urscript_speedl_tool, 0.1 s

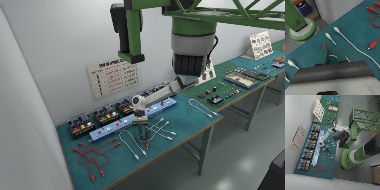R -53 760 728, 2 64 -77, -100 0 -3, 26. Base. Camera 812, -3 53 85, 100 5 0

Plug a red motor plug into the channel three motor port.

speedl(in_tool([0.008, -0.100, 0.091, 0.05, 0.12, 0.00]), a=5)
rq_move(184)
set_base([0.000, 0.000, 0.00])
